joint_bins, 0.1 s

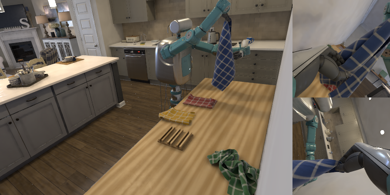R joints 118 14 -37 33 120 -101 -77, 503 -85 1481, 28 62 -73, -53 73 42, 0, tips 14 37 126, 17 49 125, 5 48 126. L joints 76 6 -43 39 127 -84 6, 527 -34 1191, -77 -63 -10, -63 77 0, 31, tips 15 -23 124, 21 -70 125, 4 -70 125. Torso joints 355. Base. Camera 883 -1659 1616, -56 71 -43, 81 57 -11

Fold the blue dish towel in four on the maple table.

128 128 128 127 128 128 128 0 128 128 128 128 128 128 128 128 128 127 131 124 134 132 131 130 64 128 127 128 128 130 128 128 130 128 128 128 128 128
